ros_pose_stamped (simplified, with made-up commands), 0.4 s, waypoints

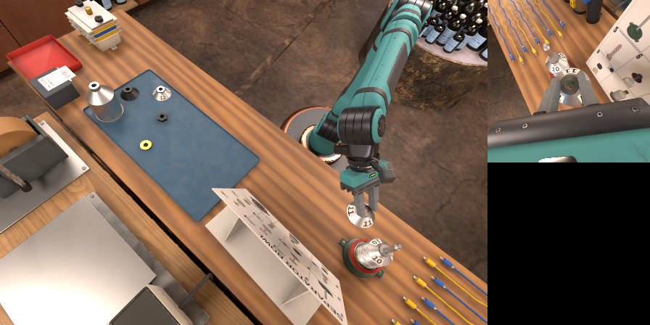R 542 402 258, 8 69 -72, 99 -11 0, 30. Base. Camera 961 377 874, -31 -35 -88, -84 53 8
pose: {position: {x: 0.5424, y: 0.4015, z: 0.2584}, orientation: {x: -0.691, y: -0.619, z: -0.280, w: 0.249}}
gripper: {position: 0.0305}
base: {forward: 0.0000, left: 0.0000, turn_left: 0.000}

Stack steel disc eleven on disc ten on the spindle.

pose: {position: {x: 0.5125, y: 0.5048, z: 0.2639}, orientation: {x: -0.690, y: -0.617, z: -0.281, w: 0.254}}
gripper: {position: 0.0000}
base: {forward: 0.0000, left: -0.0001, turn_left: 0.000}
